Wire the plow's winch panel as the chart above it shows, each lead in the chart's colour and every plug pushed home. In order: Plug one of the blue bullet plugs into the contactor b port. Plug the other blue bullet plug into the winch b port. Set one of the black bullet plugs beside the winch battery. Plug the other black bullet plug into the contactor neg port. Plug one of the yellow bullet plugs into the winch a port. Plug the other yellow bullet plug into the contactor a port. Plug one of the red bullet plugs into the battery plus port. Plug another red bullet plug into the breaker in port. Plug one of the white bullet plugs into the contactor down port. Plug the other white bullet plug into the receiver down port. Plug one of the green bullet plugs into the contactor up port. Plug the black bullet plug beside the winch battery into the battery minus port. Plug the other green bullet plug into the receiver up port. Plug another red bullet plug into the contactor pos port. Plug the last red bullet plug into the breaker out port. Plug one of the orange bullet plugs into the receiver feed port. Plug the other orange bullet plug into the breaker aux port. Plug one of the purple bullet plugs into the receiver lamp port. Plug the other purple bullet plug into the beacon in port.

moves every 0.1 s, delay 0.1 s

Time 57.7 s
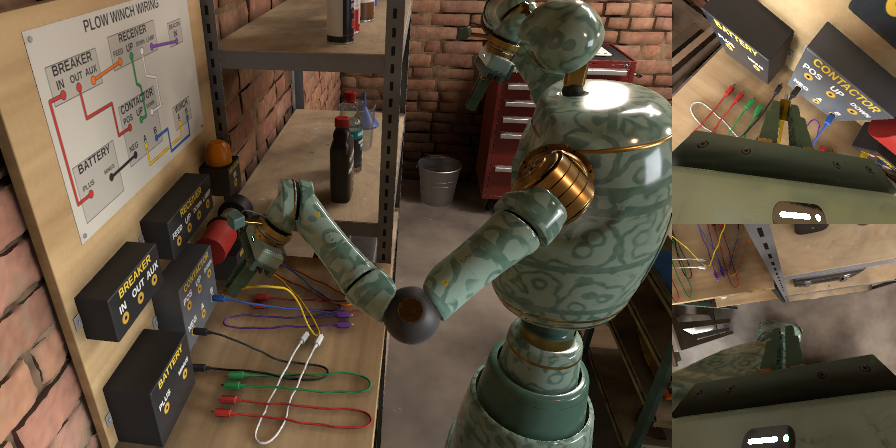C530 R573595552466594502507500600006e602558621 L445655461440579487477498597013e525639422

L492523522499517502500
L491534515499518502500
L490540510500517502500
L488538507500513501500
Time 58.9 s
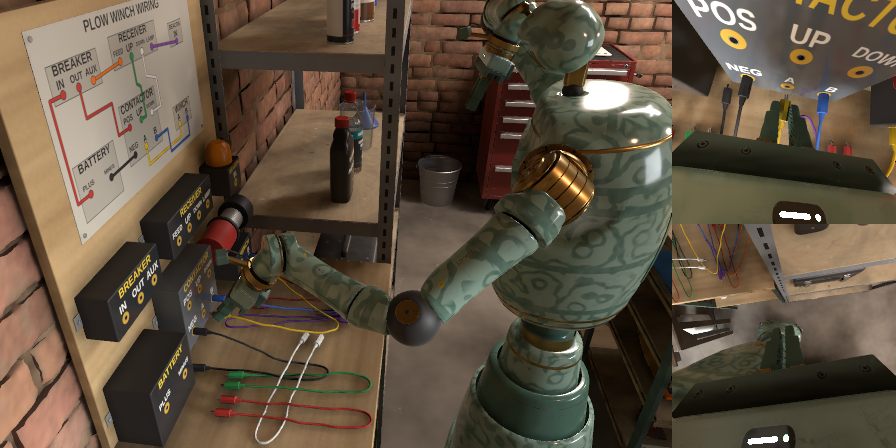C530 R573595552466594502507500600006e602558621 L433682473436576510515500599013e527644425

hold
hold
L501499498
hold
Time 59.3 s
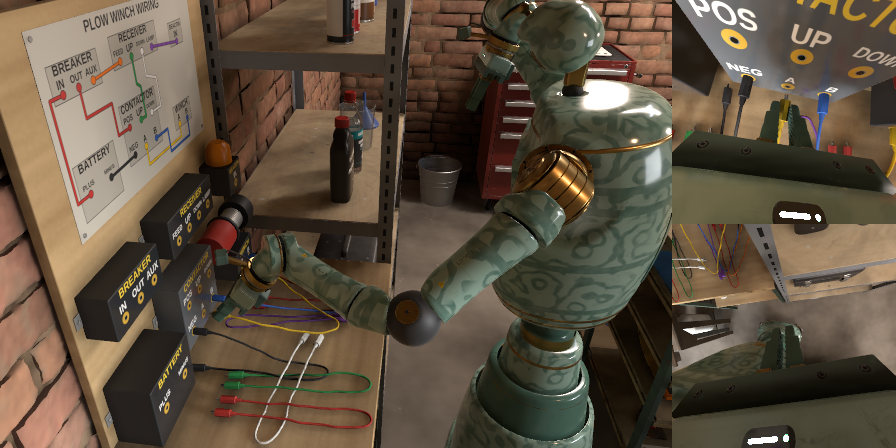C530 R573595552466594502507500600006e602558621 L434682472436576510515500599013e528644425

hold
L500500500
hold
L498499501500500499500
L494499501500500498500
L492500502
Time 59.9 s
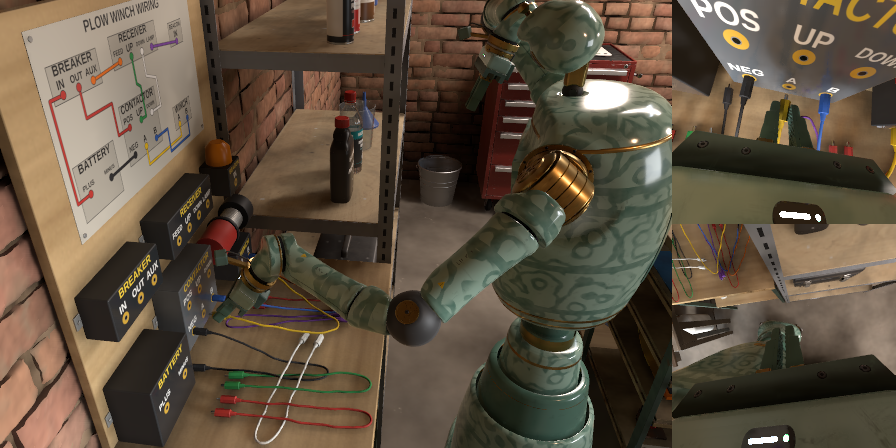C530 R573595552466594502507500600006e602558621 L433682473437577510515499599013e526644427

L491499502
L492499501499500500500
L492499501
L490499501
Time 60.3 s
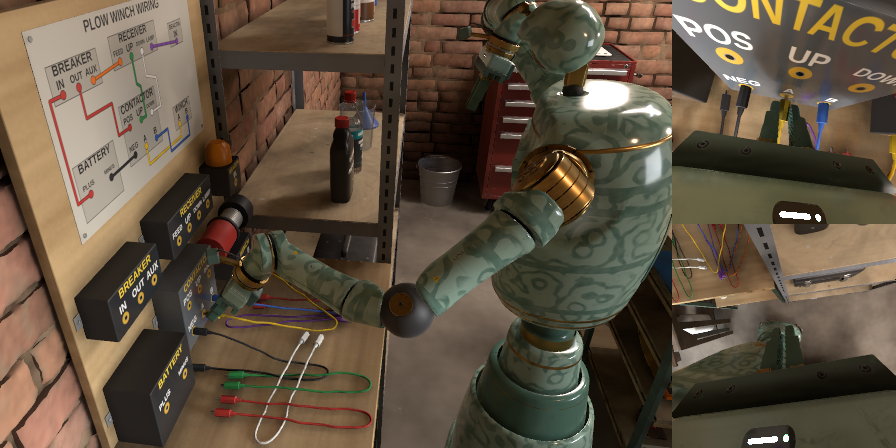C530 R573595552465594502507500600006e602558621 L430682473438578509515500599013e524643430

L488499501
L488499501
hold
L492499500
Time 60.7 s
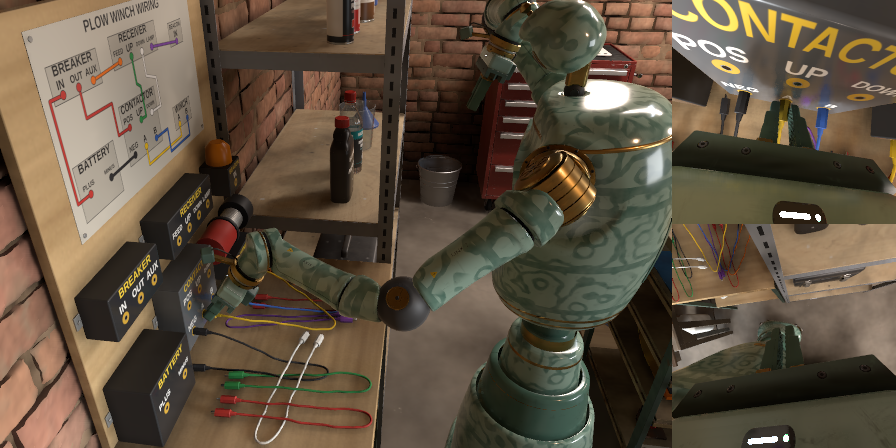C530 R574595552465594502507500600006e602558621 L428682474439579509515500599014e523642432

hold
hold
L496499500
L500499499
L501499499
